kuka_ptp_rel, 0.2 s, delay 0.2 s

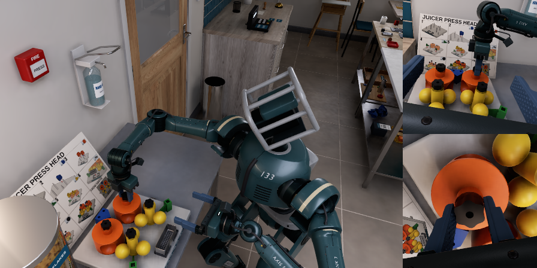R joints 92 51 -84 90 -89 99 -167, 499 -288 136, -2 -2 -100, -43 90 -1, 35. L joints 76 54 -70 138 35 -27 -130, 400 -3 301, 48 -87 -7, -87 -48 -7, 110. Torso joints 321. Base. Camera 741 500 1078, -47 -63 -62, -82 57 4

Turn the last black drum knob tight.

R: PTP_REL {A1 0.80, A2 -0.02, A3 -0.59, A4 0.17, A5 0.22, A6 0.03, A7 25.24}
R: GRIP(0.0)
L: PTP_REL {A1 0.67, A2 0.06, A3 0.01, A4 -0.03, A5 0.69, A6 -0.07, A7 -0.02}
SET_torso({t1 -3.0})
